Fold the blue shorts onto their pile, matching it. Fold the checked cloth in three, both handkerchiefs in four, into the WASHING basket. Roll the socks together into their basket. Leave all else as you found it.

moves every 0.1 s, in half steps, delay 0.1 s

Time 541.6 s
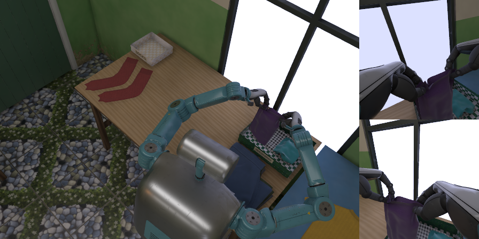C555 R627810474460573555568483571000t516543623i520556626m505552623e641808362 L610810491548584476429521433000t516458622i521444625m504444624e505812486

R504528500503500497500e501508488 L502530504504500500500
R508534503503500497500 L504536505506500499500
R509538505504500498500 L507538506506498499500e491516500
R511540506505500496500 L508540507506498499500
R513538509505500496500 L509536511507500497500
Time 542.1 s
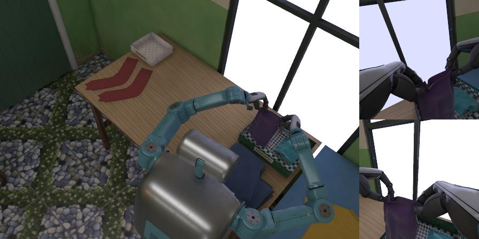C555 R629819474462573557567479571000t516543623i520556626m505552623e641812360 L611819493548585480430524433000t516458622i521444625m504444624e504816486

R515534513505500496500 L513534514509500496500
R516532517506500495500 L517534518509498496500
R520532519506500495500 L521532521512498497500
R523530522506500495500 L522530523512498497500
R525528526506500495500 L522528525511498495500
